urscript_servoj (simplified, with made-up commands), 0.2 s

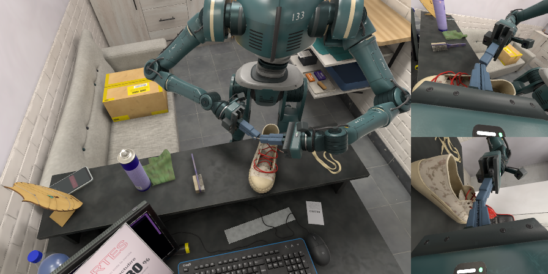R joints 26 52 -57 127 -160 12 -62, 412 -32 106, 55 83 -14, 6 13 99, 2. L joints 46 36 -54 97 -62 59 -67, 427 -3 108, -16 -94 -32, -99 17 0, 1. Torso joints 486. Base. Camera 951 -30 785, -59 -19 -79, -20 98 -9
right: servoj([0.4456, 0.9122, -0.9888, 2.2249, -2.7929, 0.2170, -1.0862])
right: rq_move(250)
left: servoj([0.7975, 0.6265, -0.9430, 1.6903, -1.0803, 1.0275, -1.1631])
left: rq_move(253)
set_torso([0.486])
set_base([0.000, 0.000, 0.0000])

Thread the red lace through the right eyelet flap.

right: servoj([0.4454, 0.9127, -0.9892, 2.2249, -2.7925, 0.2159, -1.0862])
right: rq_move(255)
left: rq_move(255)
